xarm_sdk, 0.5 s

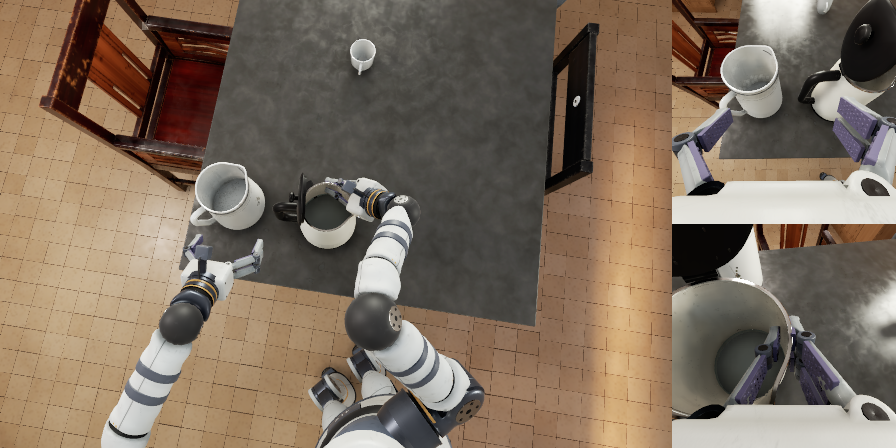R 527 -293 923, 70 27 -67, 45 -89 11, 9. L 536 -28 1028, 48 -51 -71, -71 -70 3, 120. Camera 310 -145 1878, 14 -10 -98, -59 -81 0
right.set_servo_cartesian([526.7, -293.2, 923.0, 170.3, -47.5, 34.1])
right.set_gripper_position(64)
left.set_servo_cartesian([536.0, -28.1, 1028.0, 177.7, -44.6, -43.8])
left.set_gripper_position(850)

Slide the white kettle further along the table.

right.set_servo_cartesian([534.7, -306.6, 928.0, 170.9, -48.0, 33.6])
right.set_gripper_position(0)
left.set_servo_cartesian([536.2, -28.6, 1027.8, 177.7, -44.5, -43.8])
